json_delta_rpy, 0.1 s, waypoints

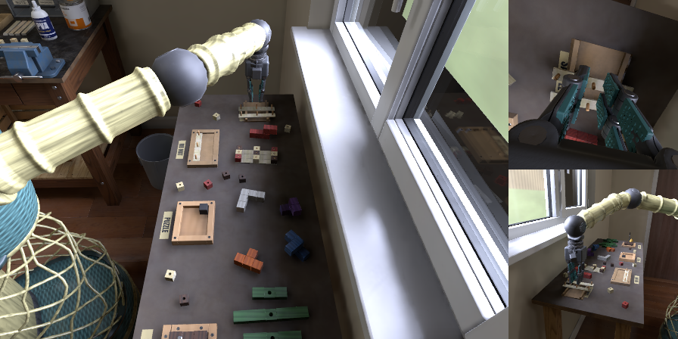R 953 80 74, -1 0 -100, 85 -53 -1, 22. Base. Camera 400 -803 779, 36 58 -73, 86 -52 1

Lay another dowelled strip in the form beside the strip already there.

{"arm": {"position": {"x": 4.3, "y": 1.0, "z": -0.8}, "rotation": {"roll": 0.3, "pitch": -0.8, "yaw": 1.1}}, "base": {"forward": 0.3, "left": 0.0, "turn_left": 0.0}}
